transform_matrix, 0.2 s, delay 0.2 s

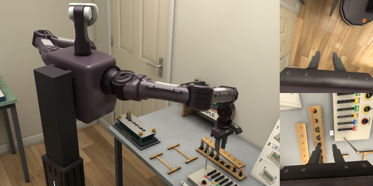R 420 -518 920, 0 1 -100, -96 27 0, 34. L 428 392 963, 0 0 -100, -100 -1 0, 36. Base. Camera -716 -944 1741, 70 57 -42, 63 -77 1
right matrix: -0.268 -0.964 -0.001 0.420 -0.964 0.268 0.008 -0.518 -0.007 0.004 -1.000 0.920; gripper: 0.034
left matrix: 0.013 -1.000 -0.003 0.428 -1.000 -0.013 0.003 0.392 -0.003 0.003 -1.000 0.963; gripper: 0.036
base: 0.000 0.000 0.000

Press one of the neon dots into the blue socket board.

right matrix: -0.267 -0.964 0.000 0.423 -0.964 0.267 0.002 -0.614 -0.002 0.001 -1.000 0.912
left matrix: 0.013 -1.000 -0.003 0.428 -1.000 -0.013 0.003 0.391 -0.003 0.003 -1.000 0.963
